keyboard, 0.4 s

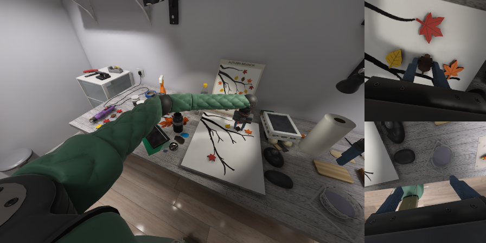R 556 359 199, 0 100 0, 93 0 -36, 110. L 379 604 626, 0 100 0, 91 0 -41, 35. Base. Head 21 41. Camera 1399, 0 66 75, 100 1 0

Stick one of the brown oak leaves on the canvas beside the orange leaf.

R> w1 L> r2 z10
